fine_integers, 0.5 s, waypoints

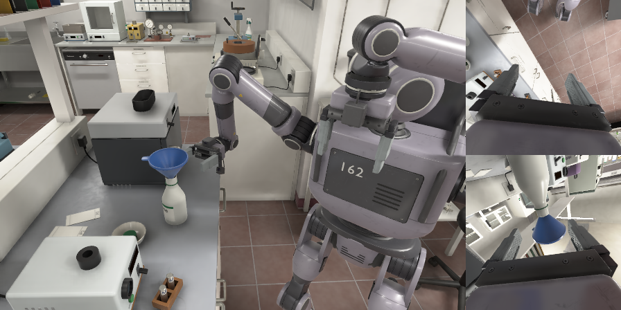R 314 -483 164, 100 7 7, -8 99 8, 94. L 341 -15 375, 0 0 -100, 0 100 0, 94. Camera 857 104 666, -68 -52 -51, -61 79 0
31380,-48251,16449,105,15035,1233,9400,34140,-1529,37542,-30,31414,-32,9400

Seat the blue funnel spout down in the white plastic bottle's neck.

done
